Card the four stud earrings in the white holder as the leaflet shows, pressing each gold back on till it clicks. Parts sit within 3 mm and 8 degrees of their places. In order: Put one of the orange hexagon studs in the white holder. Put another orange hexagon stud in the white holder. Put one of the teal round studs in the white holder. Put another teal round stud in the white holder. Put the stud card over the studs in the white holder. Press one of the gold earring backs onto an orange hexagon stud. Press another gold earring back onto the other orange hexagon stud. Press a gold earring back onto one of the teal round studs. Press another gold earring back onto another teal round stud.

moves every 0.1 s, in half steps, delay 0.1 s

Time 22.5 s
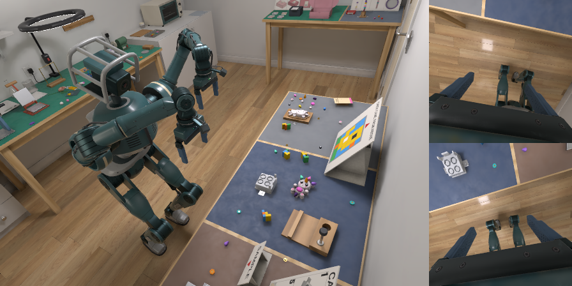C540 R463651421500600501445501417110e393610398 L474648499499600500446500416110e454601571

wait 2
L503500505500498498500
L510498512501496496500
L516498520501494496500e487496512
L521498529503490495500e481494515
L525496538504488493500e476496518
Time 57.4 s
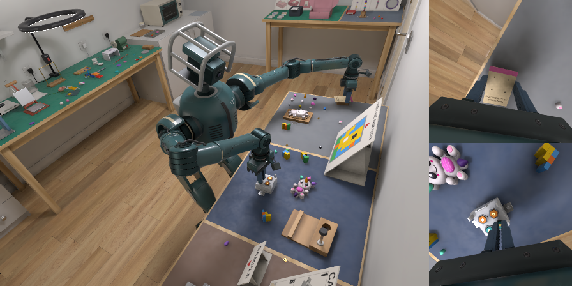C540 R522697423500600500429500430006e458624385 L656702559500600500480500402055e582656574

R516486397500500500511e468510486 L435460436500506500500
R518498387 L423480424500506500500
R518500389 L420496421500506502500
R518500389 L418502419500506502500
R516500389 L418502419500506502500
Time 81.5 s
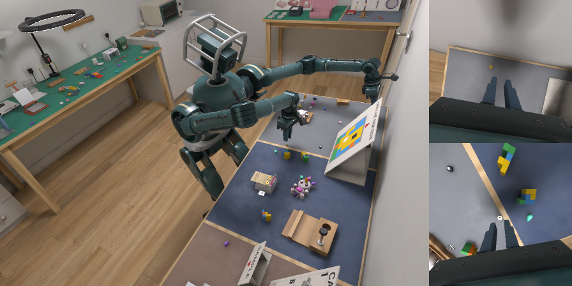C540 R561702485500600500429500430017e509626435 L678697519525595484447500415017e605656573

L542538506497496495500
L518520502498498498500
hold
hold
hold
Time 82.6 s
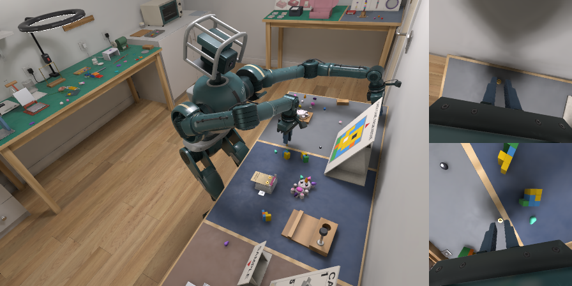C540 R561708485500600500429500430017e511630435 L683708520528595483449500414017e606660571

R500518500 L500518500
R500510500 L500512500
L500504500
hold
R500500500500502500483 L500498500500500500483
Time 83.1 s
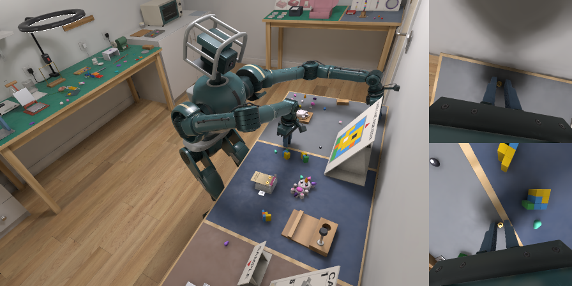C540 R561712485500600500429500430017e512631435 L683712520528595483449500414017e606661571

hold
R500500500500500500500
hold
hold
hold
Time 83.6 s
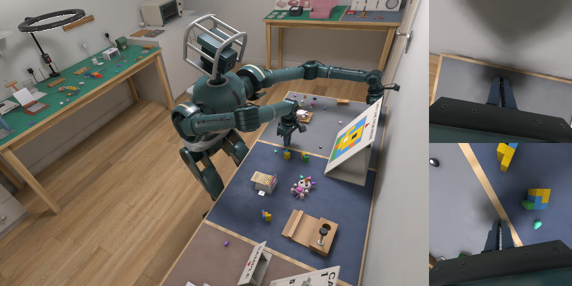C540 R561712485500600500429500430006e512631436 L683712520528595483449500414006e606661571

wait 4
R500466498 L496464499
R496432491 L488430498
R481416472e462452476 L465412493
R467426451 L437424488500502500500
R453452427 L412452482500506500500
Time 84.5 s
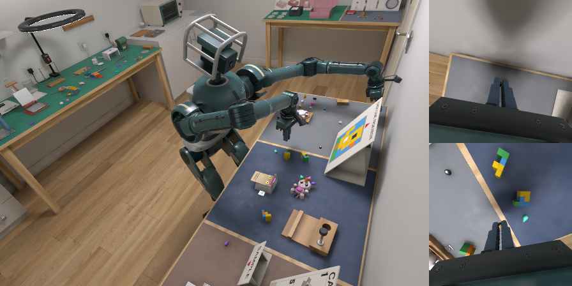C540 R557697480500600500429500430006e504623431 L676697518528595483449500414006e604656576

R443478415 L394480477500508500500
R441494409 L389496474502506500500
R441498407e419496437 L388500470502506502500e484496538
R441500407e414498442 L389502466500506502500e489494526
R441500409e411504446 L389502462500508502500
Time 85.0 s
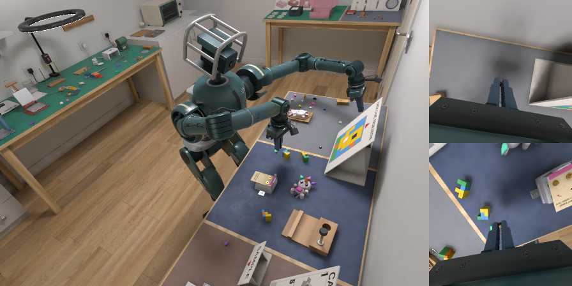C540 R542694457500600500429500430006e484621413 L649694511528594482444501417006e600655587

R441500409e408510449 L391504456500508502500
R441500409e407512457 L396502451500506502500
R441502407e405518463 L397502445500506502500
R443502409e408520470 L398502441500506502500
R450508423e423524477 L400502439500508502500
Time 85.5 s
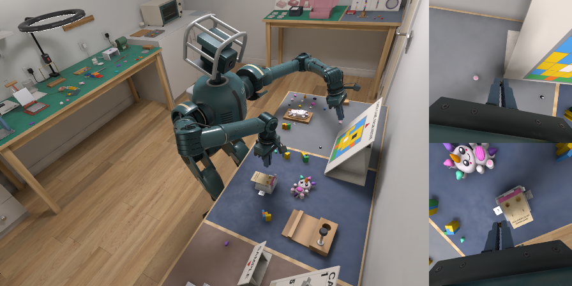C540 R526695433500600500429500430006e459625403 L621694499526594480439500421006e601655583

R461512441e442522484 L402502440500508500500
R478512467e469514492 L401502442500506500500
Re488502498 L402500440500506500500
R500500498 L402500440500506502500
L402500440500506502500
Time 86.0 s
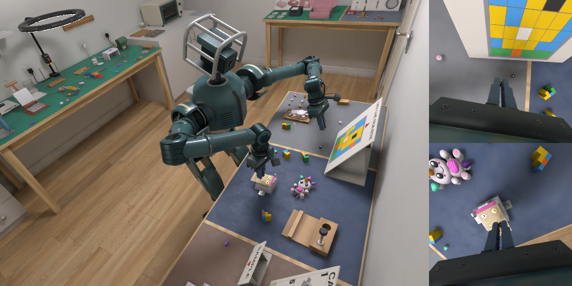C540 R521696425500600500429500430006e451628401 L595694483525594479435500424006e607653565

L401500442500508500500
L402500440500508500500
L402500440500506502500
L405500442500506502500e483486393
L416500449500506500500e478484404
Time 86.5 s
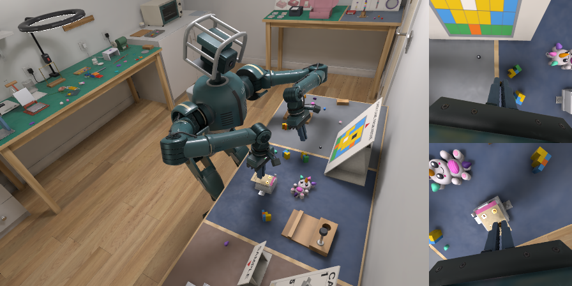C540 R521696425500600500429500430006e451628401 L570694468523595478430500428006e606651537

L432500460
L462500476
L485500491500502502500
hold
hold
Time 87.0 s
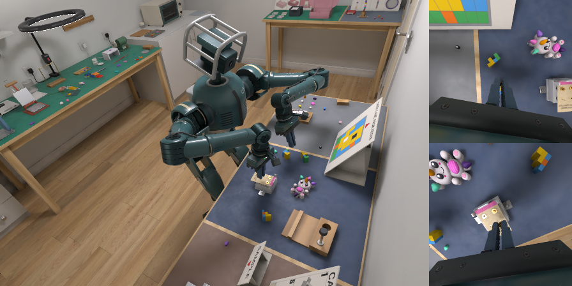C540 R521696425500600500429500430006e451628401 L560694463522595477429500430006e602650526

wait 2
R497512504
R496524507
R497526505
R500520502
hold
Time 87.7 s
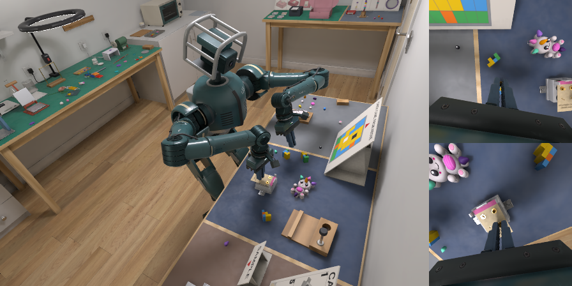C540 R521700426500600500429500430006e452630400 L560694463522595477429500430006e602650527

hold
R500500500
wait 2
R500506500
R500514500
R500516500
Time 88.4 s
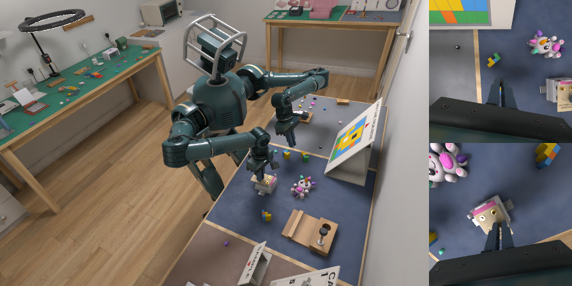C540 R520702426500600500428500430006e452631400 L560694463522595477429500430006e602650527

R500512500500498498500
R500516500
R500516500502500500500
R500508502
R500500502
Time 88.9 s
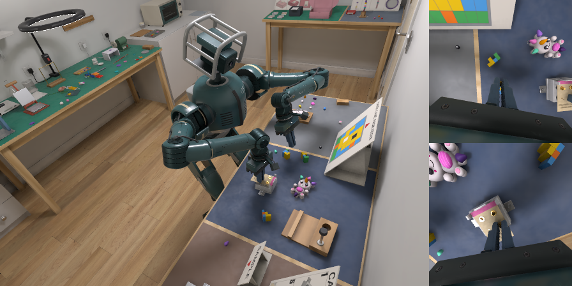C540 R521703426500600500429500430007e452631399 L560694463522595477429500430006e602650527

R500498502
hold
R500498500
hold
R500498500500500500510
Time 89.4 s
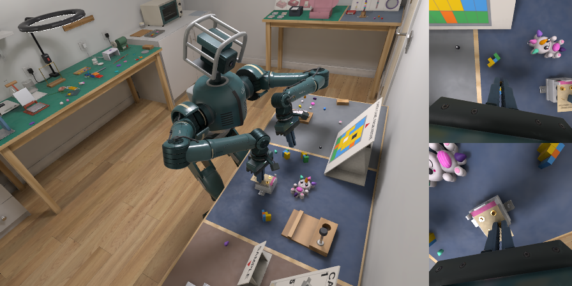C540 R520703426500600500429500430006e452631399 L560694463522595477429500430006e602650527

R500500500500500500505
hold
hold
R498496500e497490504 L496500497
R493470496 L476500479
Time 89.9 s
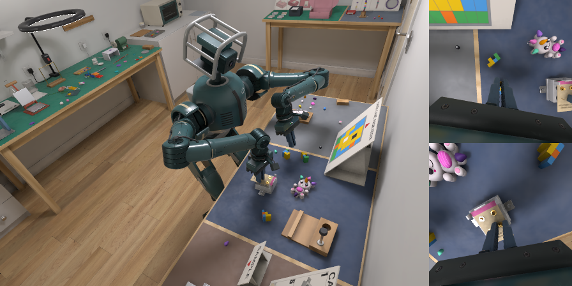C540 R520703426500600500429500430011e452631400 L560694463522595477429500430006e602650526

R482446488 L451500458
R453454470 L434500440
R427478455500500500534 L426500432
R412494448 L420500429498500500500
R411500448e398536510 L420500429
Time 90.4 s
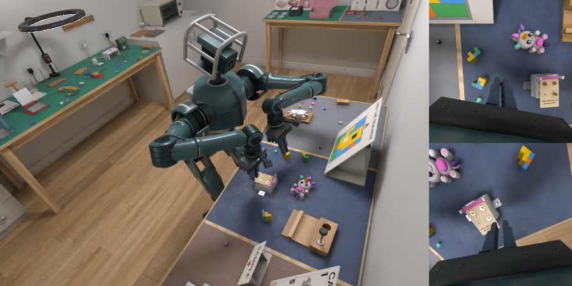C540 R509694419501600500429501430020e434633401 L546694450523595478429500430006e591649506

R413500446e396536518 L422502430
R415500446 L424504432
R425500455 L434510442
R442500464 L450514455e449498461
R467500481 L472512476
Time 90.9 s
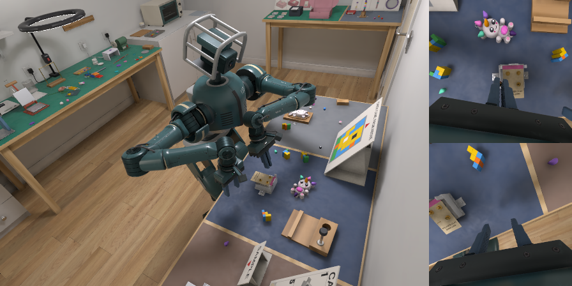C540 R488694407501600501429501430045e411643406 L527695433523595477429500430006e574648490

R487500493
hold
L502500500
hold
hold
hold
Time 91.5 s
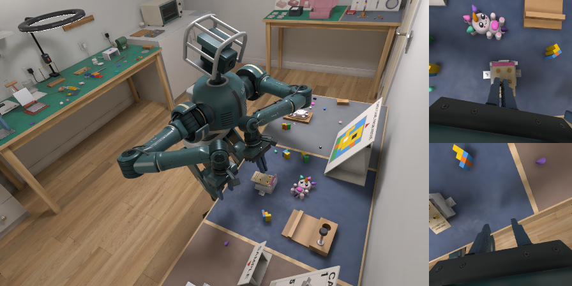C540 R485694405500600500429500430045e410644407 L525696431523595477429500430006e573648489

L500514502
L497524504
L498526502
L500518500
L500510500
hold
